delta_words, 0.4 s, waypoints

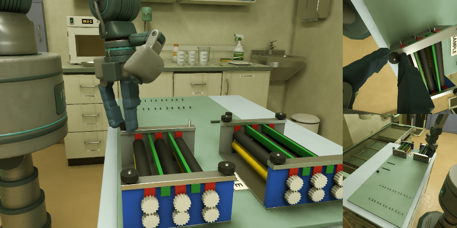R -87 185 546, 9 99 -5, 88 -11 -47, 24. Base. Camera 296, 0 28 96, 100 -1 0

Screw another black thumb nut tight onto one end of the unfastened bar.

R left 1 near 2 cw 16 open 15 B500500500
